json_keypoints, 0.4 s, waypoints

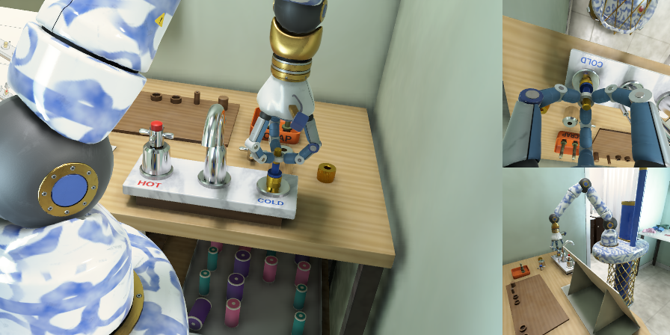R 444 -194 953, 0 1 -100, 26 96 1, 19, tips 0 -18 132, 15 9 132, -15 8 132. Base. Camera -282 -191 1372, 85 4 -52, 11 -99 10
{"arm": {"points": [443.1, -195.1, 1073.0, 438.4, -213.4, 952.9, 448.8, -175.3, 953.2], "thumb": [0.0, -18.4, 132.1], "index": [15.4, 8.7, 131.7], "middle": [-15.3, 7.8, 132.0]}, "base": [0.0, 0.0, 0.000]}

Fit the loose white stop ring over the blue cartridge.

{"arm": {"points": [443.2, -195.2, 1062.2, 440.6, -206.3, 942.1, 447.1, -182.6, 942.3], "thumb": [0.0, -16.2, 130.9], "index": [11.7, 7.4, 129.8], "middle": [-11.9, 5.5, 130.0]}, "base": [0.1, 0.1, 0.000]}
